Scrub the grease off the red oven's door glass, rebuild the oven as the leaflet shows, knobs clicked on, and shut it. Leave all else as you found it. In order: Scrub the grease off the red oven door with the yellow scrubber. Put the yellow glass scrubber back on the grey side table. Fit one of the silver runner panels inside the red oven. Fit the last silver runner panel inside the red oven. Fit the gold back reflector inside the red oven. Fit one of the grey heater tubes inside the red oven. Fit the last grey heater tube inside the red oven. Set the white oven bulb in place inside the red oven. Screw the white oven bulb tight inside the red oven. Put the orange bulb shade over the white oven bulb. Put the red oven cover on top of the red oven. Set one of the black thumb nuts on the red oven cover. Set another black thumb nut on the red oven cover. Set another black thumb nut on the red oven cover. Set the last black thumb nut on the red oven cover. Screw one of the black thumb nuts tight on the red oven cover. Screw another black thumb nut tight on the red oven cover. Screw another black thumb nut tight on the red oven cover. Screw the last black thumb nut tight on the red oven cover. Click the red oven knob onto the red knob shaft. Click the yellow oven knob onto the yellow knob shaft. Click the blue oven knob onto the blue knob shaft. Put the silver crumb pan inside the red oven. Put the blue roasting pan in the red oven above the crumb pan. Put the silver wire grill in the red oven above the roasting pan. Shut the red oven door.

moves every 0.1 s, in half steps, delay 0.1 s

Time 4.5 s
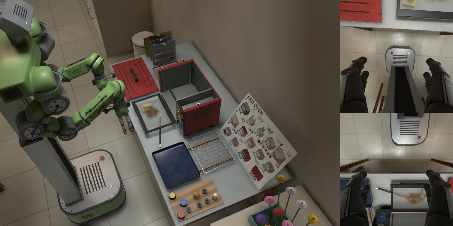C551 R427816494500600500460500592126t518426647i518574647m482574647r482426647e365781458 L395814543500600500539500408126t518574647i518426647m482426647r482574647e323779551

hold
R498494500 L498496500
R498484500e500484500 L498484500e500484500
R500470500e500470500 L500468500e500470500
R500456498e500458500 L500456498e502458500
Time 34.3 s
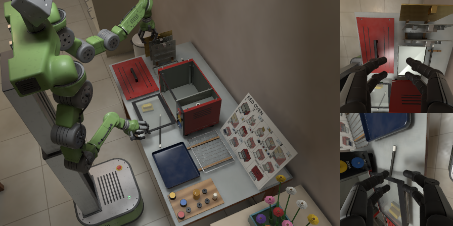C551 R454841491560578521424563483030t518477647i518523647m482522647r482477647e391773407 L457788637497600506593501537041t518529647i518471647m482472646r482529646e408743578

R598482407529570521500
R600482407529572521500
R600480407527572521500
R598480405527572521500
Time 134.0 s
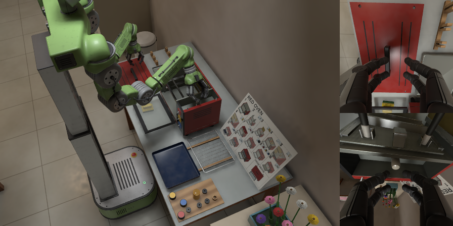C551 R531796513531582452585500553026t518479646i518521647m482521646r482479646e456761492 L431831634500600500593500537034t519525647i518475647m482475646r482525647e396778567

R498500498495462525500t500504500i500495499m500497500r500503500
R498502498490422551500t500505500i500494499m500496500r500504500
R498502498487404560500t500505500r500504500
R498502498491402557500t500505500i500495500m500496500r500504500
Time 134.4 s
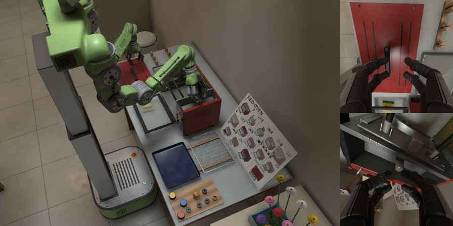C551 R531796514527587458558520579018t518483646i518517646m482518646r482481646e457760491 L431831634500600500593500537034t519525647i518475647m482475646r482525647e396778567

R498502498494400554500t500505500i500496500m500496500r500504500
R498500500495396550500t500505500i500496500m500496500r500504500
R498500498497394545500t500505500i500496500m500496500r500504500
R498502498500392541500t500505500i500496500m500496500r500504500
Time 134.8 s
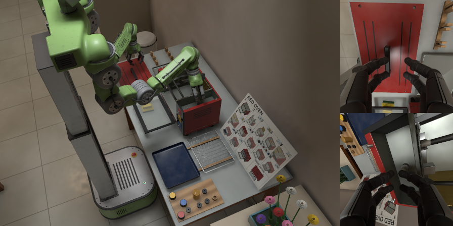C551 R530797515518594471479532592007t518489646i518512646m482514646r482486646e458755488 L431831634500600500593500537034t519525647i518475647m482475646r482525647e396778567

R498502498503390538500t500505500i500496500m500496500r500504500e505474485 Le500502502
R498502498505390534500t500504500i500496500m500496500r500505500
R498502498508390529500t500503500i500496500m500496500r500505500
R498502500511390526500i500495500m500496500r500505500
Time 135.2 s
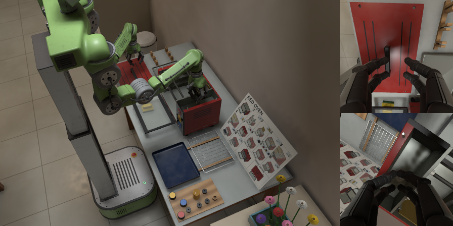C551 R530798515509598485413515547000t518494647i518508647m482509646r482491646e459750485 L431831634500600500593500537034t519525647i518475647m482475646r482525647e396779567

R500500498514388522500m500496500r500504500
R498502498516388517500t500503499i500496498m500498499r500503499
R498502498510388510500t500506498i500493497m500495498r500505498
R498500498503388504500
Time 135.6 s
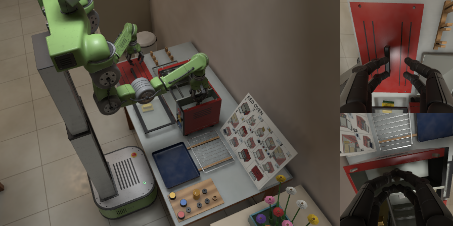C551 R529799516500600499405500468000t518494647i518507647m482507647r482494647e461747482 L431831634500600500593500537034t519525647i518475647m482475646r482525647e396779567

R498498498500386500500t500505498r500505498
R498498498500386500500e498476498 Le500502502
R498500498500388500500t500504498i500494497
R500500498500388498500e498492500
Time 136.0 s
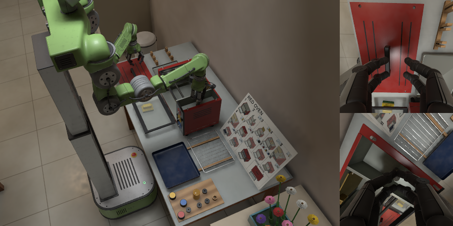C551 R529799516499600500460499408000t518495647i518507647m482507646r482494647e461742482 L431831634500600500593500537034t519525647i518475647m482475646r482525647e396779567

R500504498502388500500
R498508498500388500500t500503498
R500510498500386500500
R497510496500402500500
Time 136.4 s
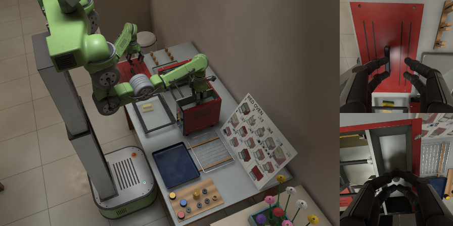C551 R529800516500600499540499409000t518495647i518507647m482507646r482494647e460740482 L431830634500600500593500537034t519525647i518475647m482475646r482525647e396779567

R491508494502480500500i500495498
R484506493502564500500e486510492
R483504497500608500500r500504498
R486502503500616500500t500506497i500492496m500493497r500507496
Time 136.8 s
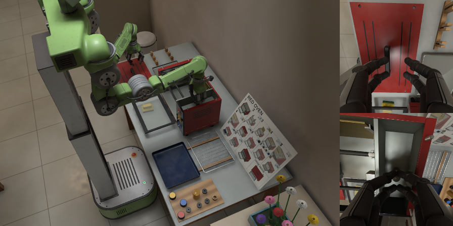C551 R528802515501600500538500408000t519495647i518508647m482507646r482494647e459740481 L431831634500600500593500537034t519525647i518475647m482475646r482525647e396779567

R487502507500618502500t500510495i500485493m500487494r500513493
R489502508500616502500t499513494i500482491m500484492r500516492
R492502512500616502500
R496502513500616502500i500482491
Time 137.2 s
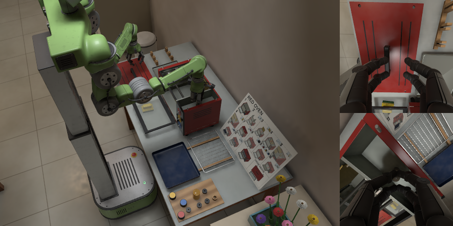C551 R528802516501600500456500410000t519496646i518507647m482506646r482495646e458744481 L432830634500600500593500537034t519525647i518475647m482475646r482525647e396779567

R498500513500618502500i500481491
R500500512502618502500t499512494
R504500511502616502500
R506500509502616502500e514510508
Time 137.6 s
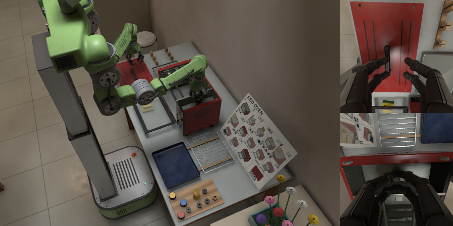C551 R529802517500600500403500474000t519496646i518508647m482506646r482495646e460748483 L431830634500600500593500537034t519525647i518475647m482475646r482525647e396779567

R508500509502616500500
R509500506500616500500
R513500504502616500500
R513500502502616500500
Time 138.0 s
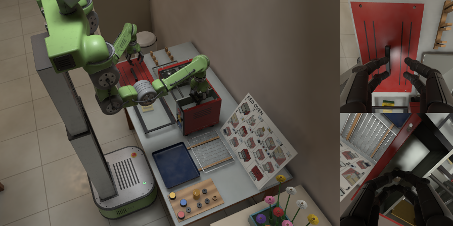C551 R530802517499600499417500555000t519497646i518508647m482506646r482495646e463751483 L431830634500600500593500537034t519525647i518475647m482475646r482525647e396779567

R514500499500616498500
R513500495500616498500
R513500491502616498500
R512500489502616498500
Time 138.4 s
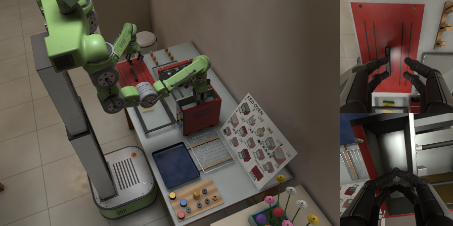C551 R531802516499600500486500599000t520497646i518508647m482506646r482495646e464755483 L431830634500600500593500537034t519525647i518475647m482475646r482525647e396779567

R509500486500616498500
R507500484497616496500e497512496
R503500483498618498500
R499502482500618498500
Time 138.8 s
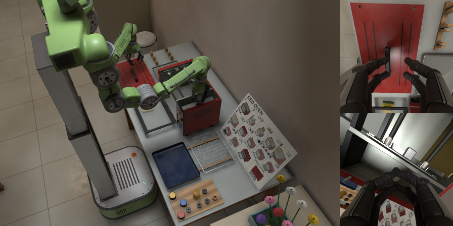C551 R530802515499600500565501576000t520496646i518507647m482506646r482495646e464758483 L431831635500600499593500537034t519525647i518475647m482475646r482525647e396779567

R497502484500616498500
R495500485498616498500
R491500485498616498500
R489502488498608498500
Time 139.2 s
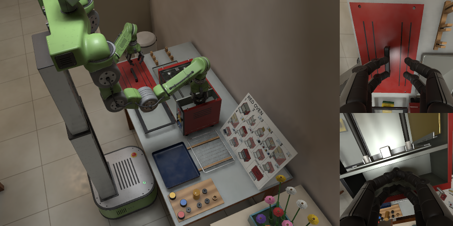C551 R529802515500600501600500501000t519496646i518507647m482506646r482495646e463762482 L431831635500600499593500537034t519525647i518475647m482475646r482525647e396779567

R491502487498570500500
hold
R495504487
R495504487498502500500
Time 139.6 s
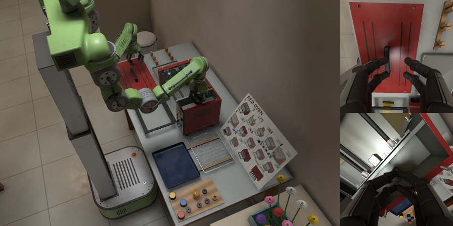C551 R529802515500600501592500461000t519496646i518507647m482506646r482495646e463765482 L431831635500600499593500537034t519525647i518475647m482475646r482525647e396779566

hold
hold
R499498496
R501490504498492500500
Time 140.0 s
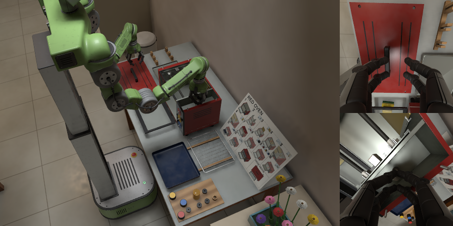C551 R529802514501600500592500461000t519496646i518507647m482506646r482495646e462765482 L431831635500600499593500537034t519525647i518475647m482475646r482525647e396779566

R503486506500452500500
R503486506500410500500
R501492504500390500500
R500496502500386500500e498476498 Le500502502
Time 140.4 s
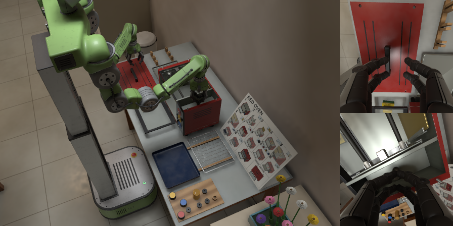C551 R529799515500600500600500504000t518496646i518507647m482506646r482495646e463762483 L431830634500600500593500537034t519525647i518475647m482475646r482525647e396779567

R500500500500386500500
R498498498500386500500
R497498496500386500500t500509496i500485493m500488495r500511495
R497498496500386500500t500502499i500494498m500497499r500503499
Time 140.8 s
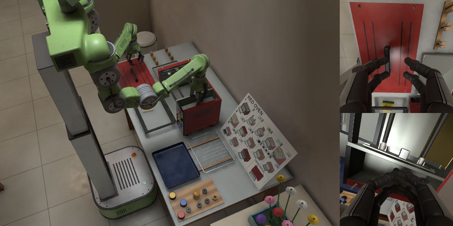C551 R529799516500600500564500577000t518496646i518507647m482506646r482495646e463758483 L431831634500600500593500537034t519525647i518475647m482475646r482525647e396779567

R497500496500384500500i500495498r500502499
R500498498500384500500t500502498m500497498
R500500498500386500500r500503498
R500498498500386500500m500497498e498476498 Le500502502
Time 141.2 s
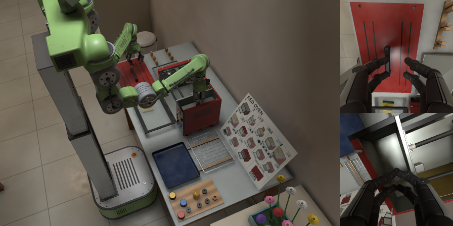C551 R529799516500600500484500599000t519495646i518507647m482507646r482494646e462754482 L431830634500600500593500537034t519525647i518475647m482475646r482525647e396779567

R498498498500384500500
R498498498500386500500
R498498498500386500500
R498500498500386500500t500503499i500496498
